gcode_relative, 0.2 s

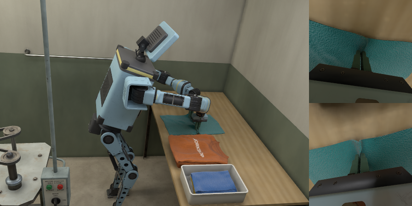R 536 -93 827, -2 0 -100, -100 -1 2, 5. L 540 78 826, 1 -1 -100, 100 -3 1, 4. Base. Camera -276 -1764 1981, 23 85 -47, 97 -21 11

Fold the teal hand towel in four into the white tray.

T1 G91 G1 X-0.7 Y-0.4 Z4.3 A0.0 B0.0 C0.0 S2.2
T2 G91 G1 X0.0 Y-0.3 Z5.0 A0.0 B0.0 C0.0 S2.3
